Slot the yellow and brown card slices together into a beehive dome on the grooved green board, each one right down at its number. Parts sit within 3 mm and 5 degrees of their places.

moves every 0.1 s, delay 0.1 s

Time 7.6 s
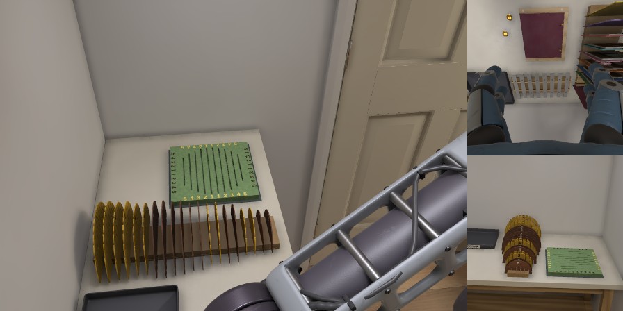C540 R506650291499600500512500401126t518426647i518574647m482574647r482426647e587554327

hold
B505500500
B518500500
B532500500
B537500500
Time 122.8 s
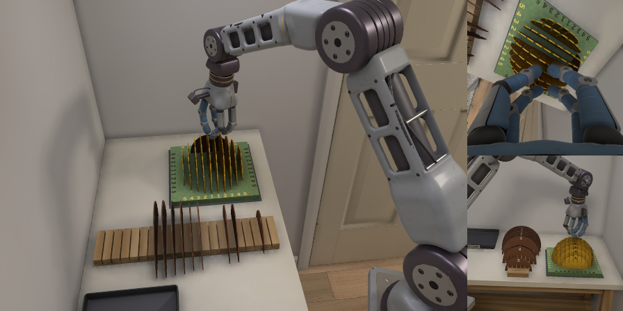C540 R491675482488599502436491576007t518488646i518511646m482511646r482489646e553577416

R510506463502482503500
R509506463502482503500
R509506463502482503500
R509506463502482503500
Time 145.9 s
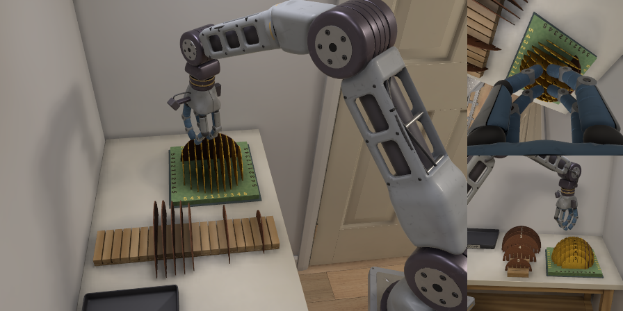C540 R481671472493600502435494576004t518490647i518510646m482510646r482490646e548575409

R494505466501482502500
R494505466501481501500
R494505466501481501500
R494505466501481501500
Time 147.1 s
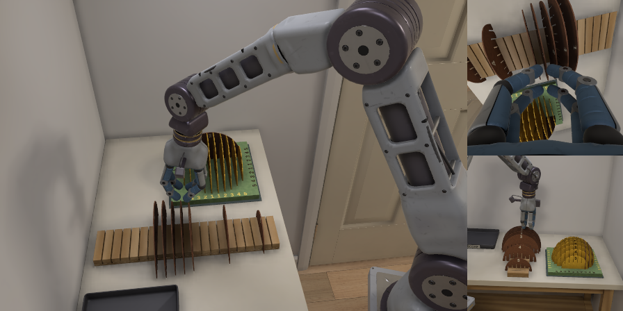C540 R473678428487599499401487502004t518490647i518510646m482510646r482490646e550566389

R499507488500491500500
hold
hold
hold
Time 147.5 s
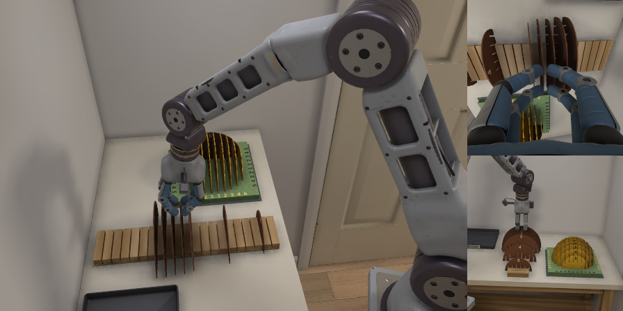C540 R471681421486599498402486488004t518490647i518510646m482510646r482490646e549565387

R500508500
R500515499
R500516499
R500512500
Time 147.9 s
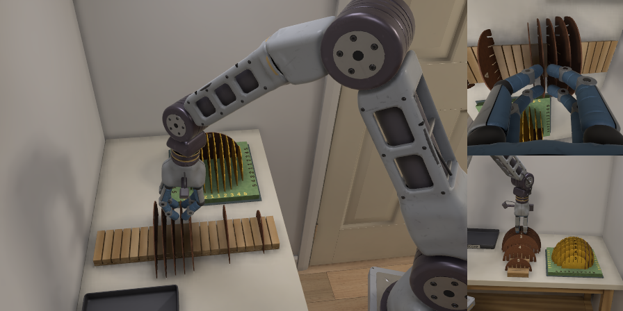C540 R471685421486599498402486488004t518490647i518510646m482510646r482490646e548566388

hold
R500502500
Ri500501501r500499501
Rm500502501
Rt500502500i500500501m500500501r500500501
Rt500506499i500496500m500496500r500504500
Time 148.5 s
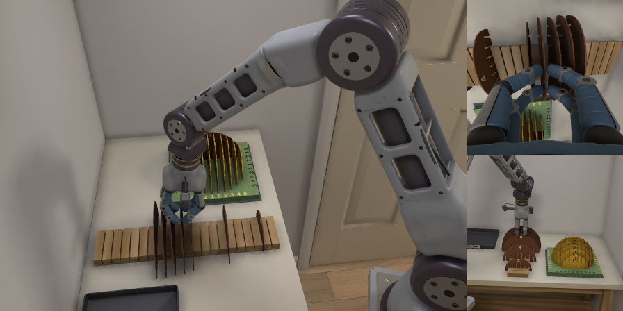C540 R472687421486599498402486488004t518490647i518510646m482510646r482490646e547567388

R499501500t500506500i500495500r500505500
Ri500495500m500495500r500505500
Rt500502498i500496498m500496498r500503498
Rt500507496i500490495m500490495r500509495
Rt500511493i500484491m500484491r500515491
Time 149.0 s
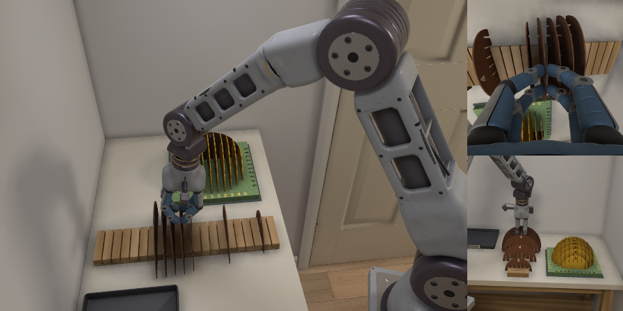C540 R471687421486599498402486488000t518493647i518508647m482508647r482493647e546567388

hold
Rr500514493
hold
R500499500500500499500
R499497500501500492500
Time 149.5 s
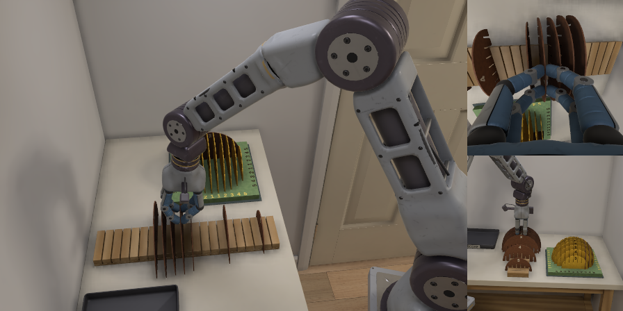C540 R471688421486599498402486488000t518494646i518507646m482506646r482493646e546568388

R497494500502500486500
R498487500502500489500
R499481500
R500485500
